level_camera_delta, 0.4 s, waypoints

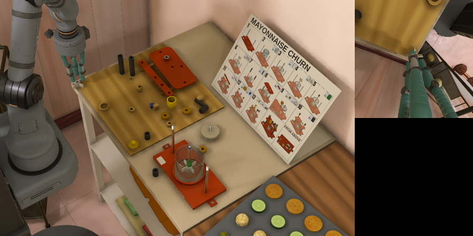R -348 1390 1341, 1 100 -1, 24 -1 -97, 24. Base. Camera 2265, 0 77 64, 100 0 0

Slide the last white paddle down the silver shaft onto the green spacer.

R495504506501500500500
